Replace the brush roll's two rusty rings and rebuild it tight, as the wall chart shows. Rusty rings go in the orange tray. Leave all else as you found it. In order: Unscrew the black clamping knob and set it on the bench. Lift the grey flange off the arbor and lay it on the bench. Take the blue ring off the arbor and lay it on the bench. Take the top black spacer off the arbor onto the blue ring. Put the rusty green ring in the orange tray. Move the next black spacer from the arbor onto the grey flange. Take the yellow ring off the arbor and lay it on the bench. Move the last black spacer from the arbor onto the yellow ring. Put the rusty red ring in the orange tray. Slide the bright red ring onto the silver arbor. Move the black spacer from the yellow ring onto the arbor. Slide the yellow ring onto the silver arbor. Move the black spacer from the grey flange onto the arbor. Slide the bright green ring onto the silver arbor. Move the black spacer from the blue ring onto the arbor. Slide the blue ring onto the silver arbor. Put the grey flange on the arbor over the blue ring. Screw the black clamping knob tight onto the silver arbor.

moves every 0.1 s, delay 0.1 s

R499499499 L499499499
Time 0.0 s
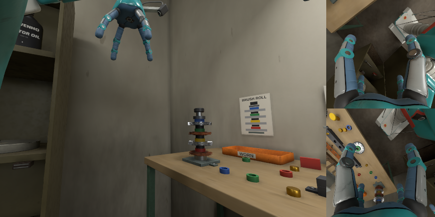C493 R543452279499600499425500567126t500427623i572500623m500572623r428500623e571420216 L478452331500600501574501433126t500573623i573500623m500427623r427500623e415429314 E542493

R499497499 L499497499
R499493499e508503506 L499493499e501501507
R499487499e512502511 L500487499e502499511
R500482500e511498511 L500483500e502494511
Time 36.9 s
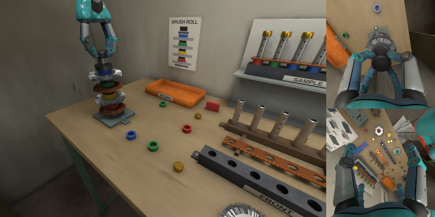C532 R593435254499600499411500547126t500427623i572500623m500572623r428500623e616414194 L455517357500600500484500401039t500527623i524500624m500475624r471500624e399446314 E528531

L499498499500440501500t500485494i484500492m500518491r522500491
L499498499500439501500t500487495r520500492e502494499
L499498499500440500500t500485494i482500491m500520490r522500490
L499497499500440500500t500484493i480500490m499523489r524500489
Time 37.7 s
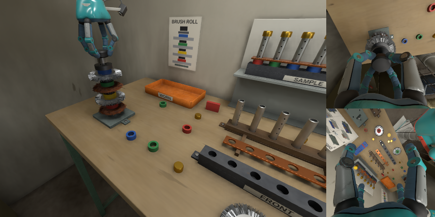C532 R593435254499600499412500547126t500427623i572500623m500572623r428500623e616414193 L454517357500600499600500504035t500524623i523500622m500476623r474500623e401444314 E528531

L501496498500440501500
L501496498500440501500
L501496498500440501500e503494499
L502496498500440500500m499525487e504493499
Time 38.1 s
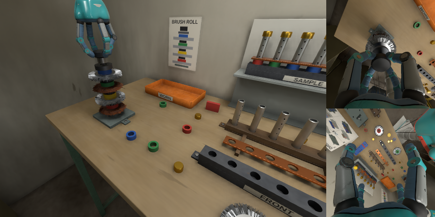C532 R593435254499600499412500547126t500427623i572500623m500572623r428500623e616414193 L454517357500600500561500580035t500524623i523500622m500476623r474500623e401442314 E528531

L502496499500440500500m499525487e504494500
L502496499499440501500m499525487e504494500
L502496499499440501500t500483493m498525487
L502495500500440501500m498525487
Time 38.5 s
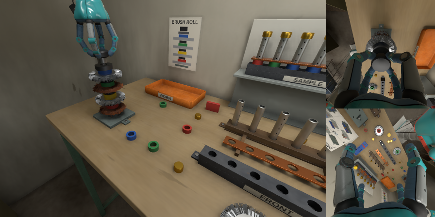C532 R593435254499600499411500547126t500427623i572500623m500572623r428500623e616414194 L454517357500600500477500597035t500524623i523500623m500476623r474500623e402439313 E528531

L502495500500440500500m498525487
L502495500500440500500m498525487
L502495501500440500500m498525487e505492499
L501495501500441500500i478499489m498525487
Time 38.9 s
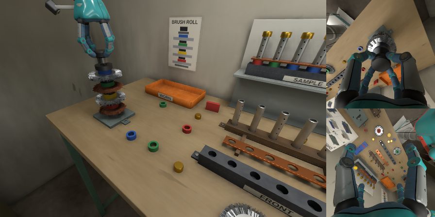C532 R593435254499600499412500547126t500427623i572500623m500572623r428500623e616414193 L454517357500600500410500544035t500524623i523500623m500476623r474500623e403438313 E528531

L501495501500449500500m498525487r526499488
L501495502500461500500m498525487r526499488
L500495502500478500500i477499489m498525487r526499488
Lm498525487r525499488
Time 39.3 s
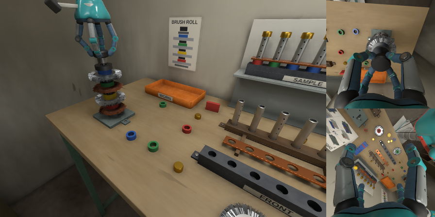C532 R593435254499600499412500547126t500427623i572500623m500572623r428500623e616414194 L454517357499600499402499480035t500524623i523500623m500476623r474500623e405435313 E528531

Li477499488m498525487r525499488
L500495501501500499500i477499488m498525487r525499488
Li477499488m498525487r525499488
Li477499488m498525487r525499488
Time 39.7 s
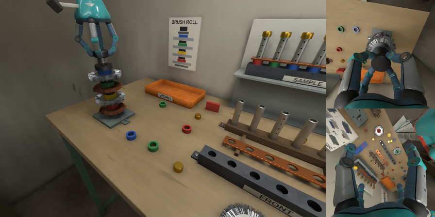C532 R593435254499600499412500547126t500427623i572500623m500572623r428500623e616414193 L454517357500600500403499476035t500524623i523500623m500476623r474500623e405435313 E528531

L500499499500500500500i477499488m498525487r525499488
Li477499488m497525487r525499488
Li477499488m497525487r525499488
Li478499489m497525487r525499488
Lt500485494i481499490m498522489r522499490
L500497500t500494498i491500497m499510497r510500497
L500495501501501499500t500501500i501500500m500499500r499500500
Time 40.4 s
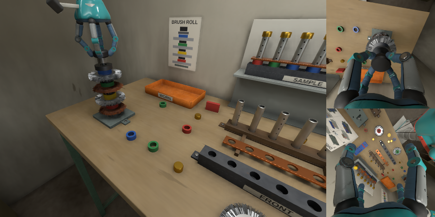C532 R593435254499600499412500547126t500427623i572500623m500572623r428500623e616414194 L454517357499600500403499476035t500524623i523500623m500476623r474500623e405435313 E528531

L500495502t500502500i502500500m500498500r498500500
L500495501500503499500t500503500i502500500m500497500r497500500
L500497500500520499500t500503500i502500500m500496500r496500500
L500499500500543499500t500506499i506500499m500494500r495500500
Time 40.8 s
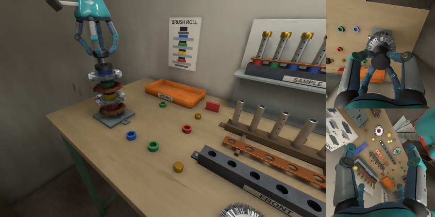C532 R593435254499600499412500547126t500427623i572500623m500572623r428500623e616414194 L454516357500600500402500482041t500528624i527500624m500473623r472500623e405435313 E528531

L499500499500556500500i507500499
L499500499501559500500t500503500e498504501
L500500499501560499500i502500500
L500499499500560499500
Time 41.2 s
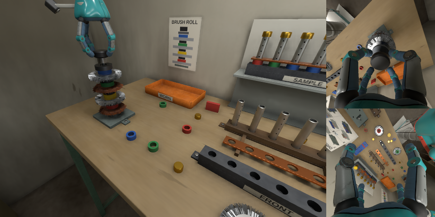C532 R593435254499600499411500547126t500427623i572500623m500572623r428500623e616414193 L454516357500600500419500558052t500533623i533500623m500468623r468500623e403438313 E528531

L499499499500560499500
L499499499500560499500e498503500
L500499499501560499500
L501498499501560499500
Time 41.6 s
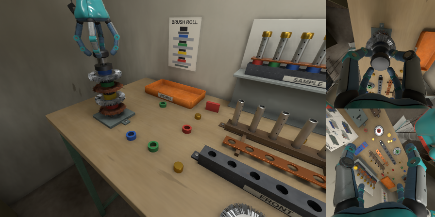C532 R593435254499600499412500547126t500427623i572500623m500572623r428500623e616414193 L454516357500600499493501600052t500533623i533500623m500468623r467500623e402440313 E528531

L500499499500560499500
L499500499500560499500e499504501
L499499500501560499500
L500499499501560499500
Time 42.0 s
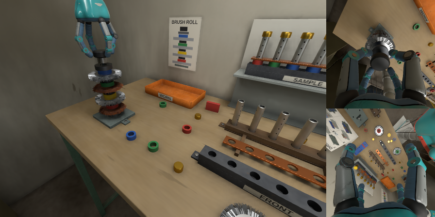C532 R593435254499600499412500547126t500427623i572500623m500572623r428500623e616414193 L454516357500600499573500568052t500533623i533500623m500468623r467500623e401442314 E528531

L500499499501559499500
L499499499501560499500e499502500
L499499499500560499500
L500499499500560499500
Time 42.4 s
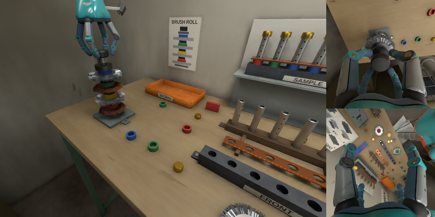C532 R593435254499600499412500547126t500427623i572500623m500572623r428500623e616414193 L454516357500600500599500487052t500533623i533500623m500468623r467500623e400443314 E528531

L500499500501560499500
L499499499501560499500e499501500
L499499499500559499500
L500499499500559499500
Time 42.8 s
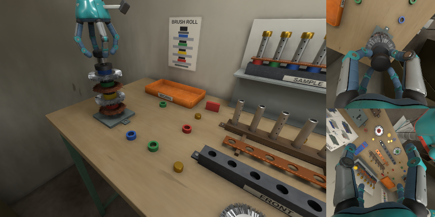C532 R593435254499600499411500547126t500427623i572500623m500572623r428500623e616414193 L454516357500600500553500415052t500533623i533500623m500468623r467500623e400445314 E528531

L500499499501552500500
L500499500501542500500
L500499499500526500500
hold
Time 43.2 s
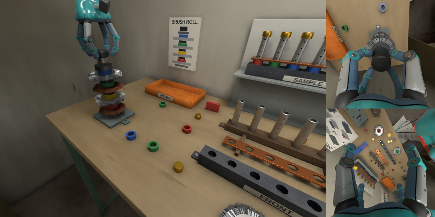C532 R593435254499600499412500547126t500427623i572500623m500572623r428500623e616414194 L454517357499600500487500401052t500533623i533500623m500468623r467500623e399446314 E528531

hold
hold
Lt500495500i495500500m500505500r505500500
hold
Lt500495500m500505500r505500500
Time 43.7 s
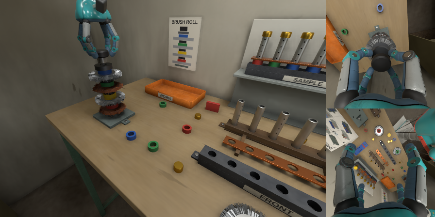C532 R593435254499600499412500547126t500427623i572500623m500572623r428500623e616414194 L454517357499600500483500401048t500530623i531500623m500469623r469500623e399447314 E528531

L499499500500499499500t500495500i495500500m500505500r505500500
Lt500495500i496500500m500505500r501500500
L500498499500495500500t500499500i496500500m500506500
L500498499500476501500i495500500m500500499e503495500
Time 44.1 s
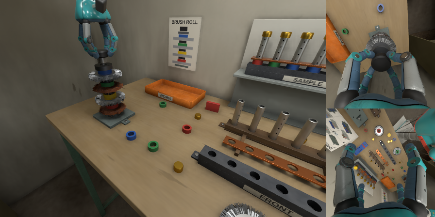C532 R593435254499600499412500547126t500427623i572500623m500572623r428500623e616414194 L454517357500600500485500401040t500526624i526500623m500473624r472500624e399447314 E528531

L500499499500454501500t500492497i492500497m500510496r511500496
L500498499500443501500t500486494i483500492m500519491r520500492
L499498499500441501500m500519492
L499497499500440500500t500487495i484500493m500520492r519500493
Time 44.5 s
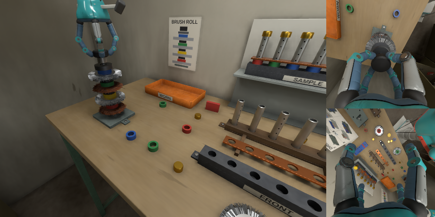C532 R593435254499600499412500547126t500427623i572500623m500572623r428500623e616414193 L454517357499600500549500413036t500524623i523500622m500475623r474500623e400445314 E528531

L499497499500440500500t500486494i482500491m500522490r521500491e502494499
L500497499499441501500t500484493i479500490m500524489r523500490
L500496498499441501500t500483492i478500489m500525488r524500489
L500496498500441501500
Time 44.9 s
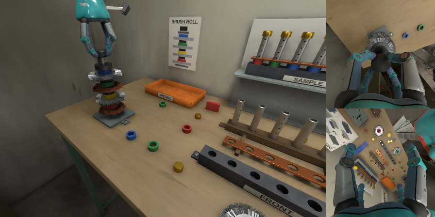C532 R593435254499600499412500547126t500427623i572500623m500572623r428500623e616414193 L454516358500600499598500482035t500524623i523500622m500475623r474500623e401443314 E528531

L500496498500441501500
L501496498500441501500e502494499
L501496498500441501500e503492499
L501495498500440501500
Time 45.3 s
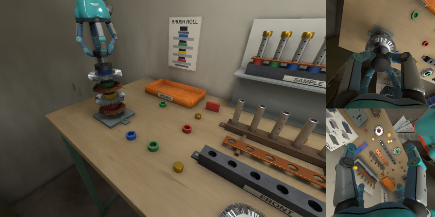C532 R593435254499600499411500547126t500427623i572500623m500572623r428500623e616414193 L454516357500600500577501563035t500524623i523500622m500475623r474500623e401442314 E528531

L501495498500440500500
L502495498500441500500
L502495499500441501500
L502495499500440501500e504493499
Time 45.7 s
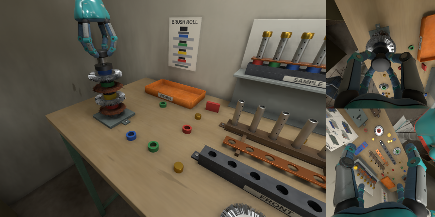C532 R593435254499600499412500547126t500427623i572500623m500572623r428500623e616414193 L454517357500600500501500600035t500524623i523500622m500475623r474500623e401441313 E528531

L502494499500441501500e504493499
L502494500500441500500e504493499
L502494500500441500500e504493499
L501496500500441501500e504494499
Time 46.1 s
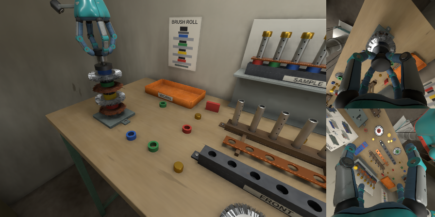C532 R593435254499600499412500547126t500427623i572500623m500572623r428500623e616414193 L454516357500600500424500565035t500524623i523500622m500475623r474500623e403438313 E528531

L501497500500442501500e504495500
L501498500500450500500
L500498500500461500500
L500498500500478500500
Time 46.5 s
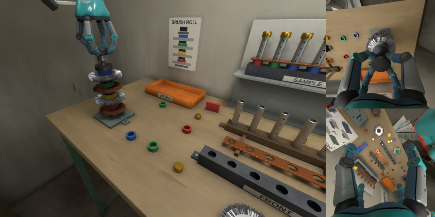C532 R593435254499600499411500547126t500427623i572500623m500572623r428500623e616414194 L454515357500600500400500493035t500524623i523500622m500475623r474500623e404436313 E528531

Li479499490m501525488r524499489
Li479499490m501525488r524499489
Li479499490m501525488r524499489
L501497500i479499490m501525488r524499489
L501492500i479499490m501525488r524499489
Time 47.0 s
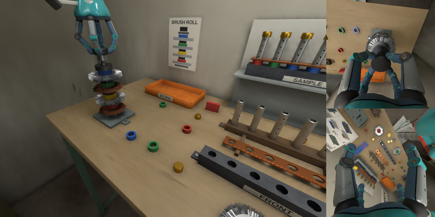C532 R593435254499600499412500547126t500427623i572500623m500572623r428500623e616414194 L454515357500600500402500480035t500524623i523500622m500475623r474500623e404436313 E528531

L499486499i479499490m501525488r524499489
L492486494500501500500i479499490m501525488r524499489
L484491489500502500500i479498490m501525488r524498489
L474504483500504500500i479498490m501525488r524498489
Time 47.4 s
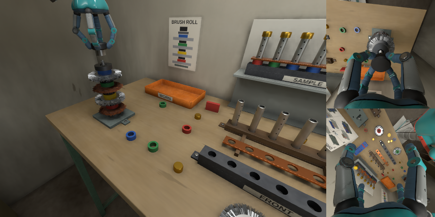C532 R593435254499600499412500547126t500427623i572500623m500572623r428500623e616414193 L453511357500600500402500481035t500524623i523500622m500475623r474500623e402434311 E528531

L467518479500506500500i479498490m502525488r524498489
L464531476500508499500i479498490m502525488r524498489
L465539477500510500500i479498490m502525488r524498489
L471546481500511500500i479498490m502525488r524498489
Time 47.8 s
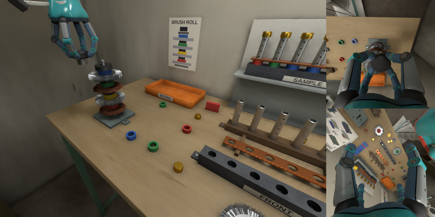C532 R593435254499600499412500547126t500427623i572500623m500572623r428500623e616414193 L441518349500600500401500489035t500524623i523500622m500475623r474500623e390438305 E528531

L478551485500510500500t500484493i479498490m502525488r524498489e489521499
L484555489500510500500i479498490m502525488r524498489
L488556493500510500500i479498490m502525488r524498489
L493554495500508500500i479498490m502525488r524498489
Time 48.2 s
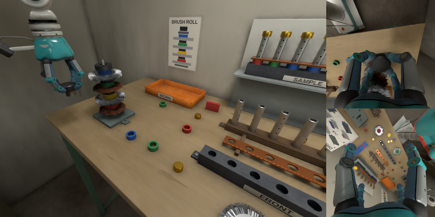C532 R593435254499600499412500547126t500427623i572500623m500572623r428500623e616414194 L431540342500600500400500505035t500524623i523500622m500475623r474500623e385446304 E528531

L496549496500506500500i479498490m502525488r524498489e512525517
L499537498501504500500i479498489m502525487r524498488
L499526499i479498489m502525487r524498488
L500516500i479498490m502525488r524498489
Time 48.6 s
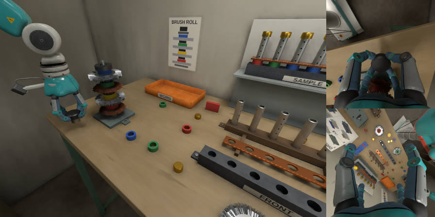C532 R593435254499600499411500547126t500427623i572500623m500572623r428500623e616414193 L429562340500600500401500515035t500524623i523500622m500475623r474500623e390455311 E528531

L500510499i479498490m502525488r524498489
Li479498490m502525487r524498488
Li479498490m502525488r524498489
L499501500i479498490m502525488r524498489
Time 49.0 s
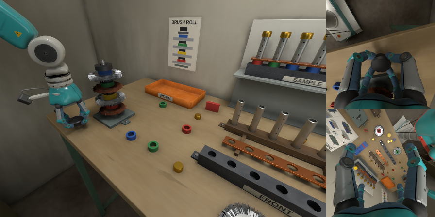C532 R593435254499600499412500547126t500427623i572500623m500572623r428500623e616414194 L429567341500600501401500515035t500524623i523500622m500476623r474500623e392458313 E528531

Li479498490m502525488r524498489
Lt500488495i484498493m502519492r519498492
L499500500t500496499i494499498m501507498r507499498
L499499500t500501500i501500500m500499500r499500500
Lt500502500i502500500m500498500r498500500
Lt500503500i503500500m500497500r497500500
Lt500504500i504500500m500496500r496500500
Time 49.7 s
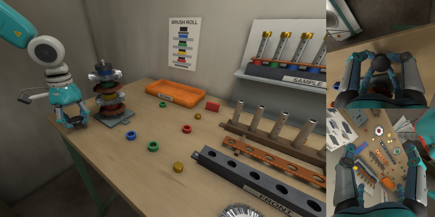C532 R593435254499600499412500547126t500427623i572500623m500572623r428500623e616414194 L429566341500600500401500515039t500526623i525500623m500473623r473500623e392458312 E528531

L500497499t500512500i512500500m500489500r489500500
L500488499r491500500
L500476499500501499500
L501461500500502499500i505500501
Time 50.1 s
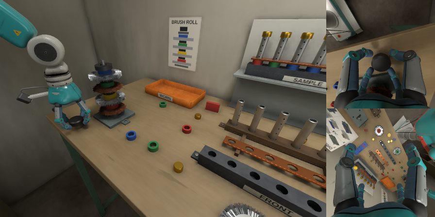C532 R593435254499600499412500547126t500427623i572500623m500572623r428500623e616414193 L429565341500600500401500515056t500535623i533500623m500465623r465500623e391457312 E528531

L502450501500504500500
L505442503500505500500
L509440505499506500500
L514441508499508500500
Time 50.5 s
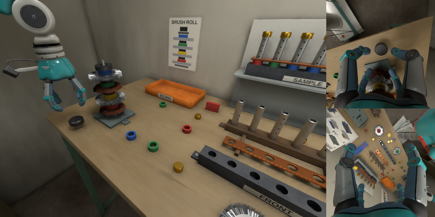C532 R593435254499600499411500547126t500427623i572500623m500572623r428500623e616414194 L430546342500600501402500520063t500538623i538500623m500462623r462500623e384449305 E528531

L520443512500508500500e506484499
L528449518500507500500
L535457522500507500500
L537469523500506500500
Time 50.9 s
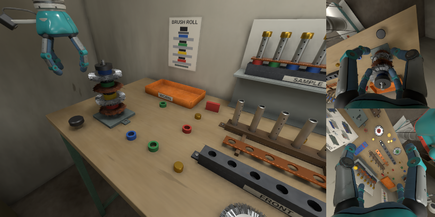C532 R593435254499600499412500547126t500427623i572500623m500572623r428500623e616414194 L438522347500600500405500530063t500538623i538500624m500462623r462500623e386443304 E528531

L536482522500505500500
L527502517500504500500
L517518510
L507524504
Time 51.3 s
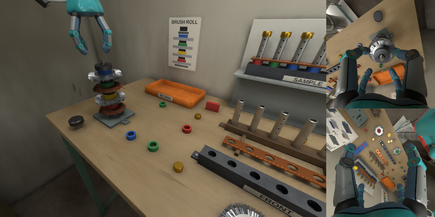C532 R593435254499600499412500547126t500427623i572500623m500572623r428500623e616414194 L452514356500600500407500537063t500538623i538500624m500462623r462500623e399441312 E528531

L501522501
L499517500
L499511499
L499505499
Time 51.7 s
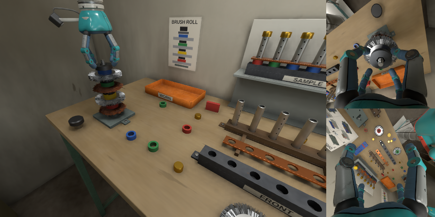C532 R593435254499600499412500547126t500427623i572500623m500572623r428500623e616414194 L454524357500600500407500538063t500538623i538500624m500462623r462500623e402445315 E528531

hold
hold
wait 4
Lt500495500i494500500m500505500r505500500
hold
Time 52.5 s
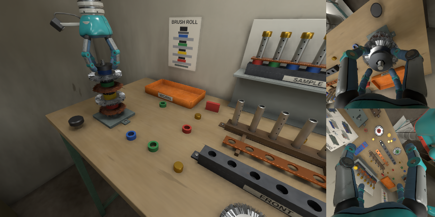C532 R593435254499600499412500547126t500427623i572500623m500572623r428500623e616414194 L454526357500600500407500538063t500538623i538500624m500462623r462500623e402445316 E528531

Lt500495500m500505500
Lt500495500i494500500m500505500r505500500
Lt500495500i494500500m500505500r505500500
Lt500495500i494500500m500505500r505500500
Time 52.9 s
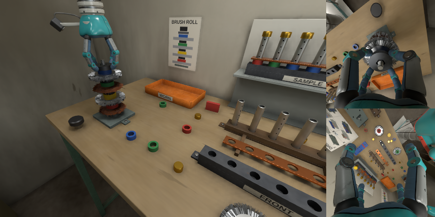C532 R593435254499600499412500547126t500427623i572500623m500572623r428500623e616414194 L454526357500600500407500538050t500532623i532500624m500468623r468500623e402445316 E528531

Lt500501500i499500499m500505500r505500500
Lt500497499i494500498m500505499r504500499
Lt500491497i486500495m500513496r512500496
Lt500484494i478500491m500520492r519500492
L499495499t500484494i476500490m500522491r521500491
L500488499
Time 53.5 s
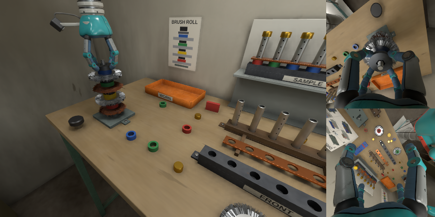C532 R593435254499600499412500547126t500427623i572500623m500572623r428500623e616414193 L454526357500600500407500538045t500530623i529500623m500471623r471500623e402445315 E528531

L500477499500501500500i477500491e499489496
L500467498
L501467492500502500500
L502478481500502500500
